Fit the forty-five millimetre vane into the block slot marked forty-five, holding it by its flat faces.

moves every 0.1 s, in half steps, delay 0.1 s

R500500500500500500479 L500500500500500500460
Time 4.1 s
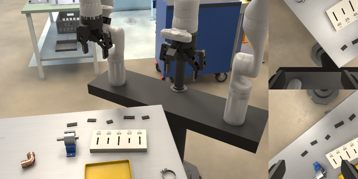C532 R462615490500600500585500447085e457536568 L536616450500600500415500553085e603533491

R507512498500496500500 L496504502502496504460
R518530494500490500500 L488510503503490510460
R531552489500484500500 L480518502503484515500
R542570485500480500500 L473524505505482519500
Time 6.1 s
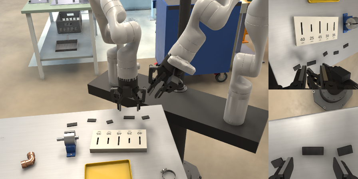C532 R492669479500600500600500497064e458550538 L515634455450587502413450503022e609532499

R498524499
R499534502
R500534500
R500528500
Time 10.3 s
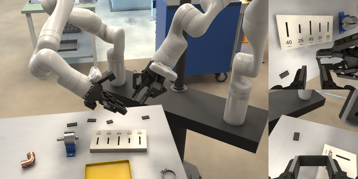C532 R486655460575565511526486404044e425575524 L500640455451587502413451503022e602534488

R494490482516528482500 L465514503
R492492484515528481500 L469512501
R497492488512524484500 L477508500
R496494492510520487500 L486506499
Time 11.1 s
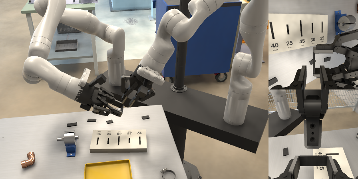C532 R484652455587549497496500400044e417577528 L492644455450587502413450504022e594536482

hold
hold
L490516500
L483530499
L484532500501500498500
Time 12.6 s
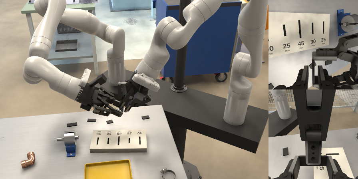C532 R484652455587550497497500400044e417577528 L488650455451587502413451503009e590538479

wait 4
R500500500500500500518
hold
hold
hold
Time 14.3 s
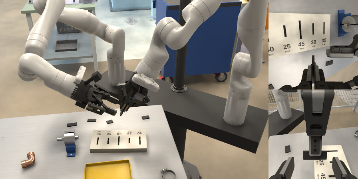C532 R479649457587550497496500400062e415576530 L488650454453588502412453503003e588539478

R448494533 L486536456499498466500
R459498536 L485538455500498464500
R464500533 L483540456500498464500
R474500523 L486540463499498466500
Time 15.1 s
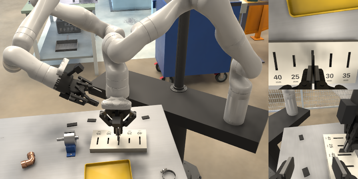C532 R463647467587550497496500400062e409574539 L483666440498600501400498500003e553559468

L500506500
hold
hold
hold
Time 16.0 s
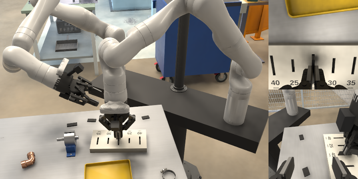C532 R464647467587550497497500400062e409574539 L483669440500600500400500500003e551561468

L502504501
L500502500
L497504500
hold
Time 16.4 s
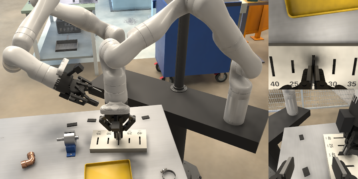C532 R464647467587550497497500400062e409574539 L483670440500600500400500500003e551561468

L500502500
hold
hold
L500504500
L500508500
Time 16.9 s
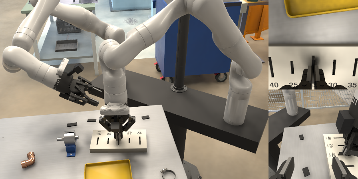C532 R464647467587550497497500400062e409574539 L483670440500600500400500500003e551561468

L500510500
L500508500
hold
hold
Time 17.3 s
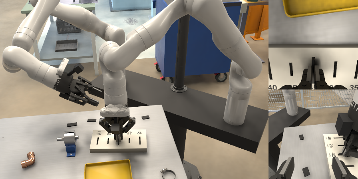C532 R464647467587550497497500400062e409574539 L483672440500600500400500500003e550562467

L500502500500500500516
hold
hold
hold
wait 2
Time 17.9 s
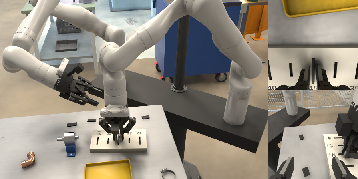C532 R464647467587550497497500400062e409574539 L483672440500600500400500500018e550562467

L500496500
L500482500
L500464503
L502440507
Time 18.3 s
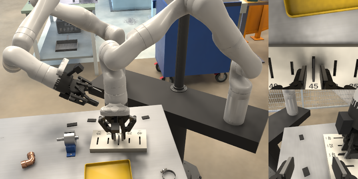C532 R464647467587550497497500400062e409574539 L483670440500600500400500500022e550561467

L507422513
L511410519e525468527
L513414523e523472529
L512438517e516482518
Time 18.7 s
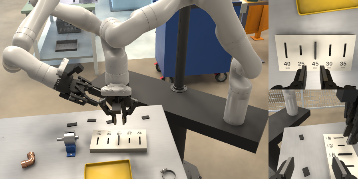C532 R464647467587550497497500400062e409574539 L485652443500600500400500500022e555556472

L507460511e510490510
L503484505
hold
hold
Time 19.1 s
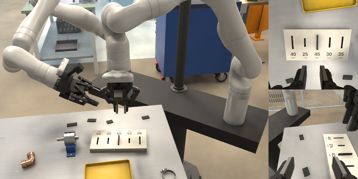C532 R464647467587550497497500400062e409574539 L486644445500600500400500500022e558552475

hold
L500500500
hold
hold
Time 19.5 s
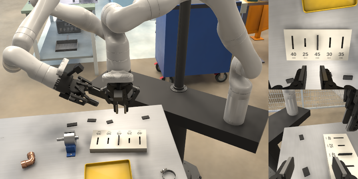C532 R464647467587550497497500400062e409574539 L486645445500600500400500500022e558553474

hold
hold
hold
hold
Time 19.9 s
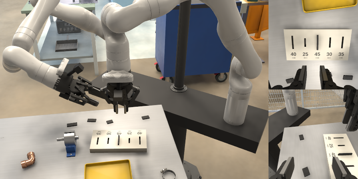C532 R464647467587550497497500400062e409574539 L486645445500600500400500500022e558553474

done
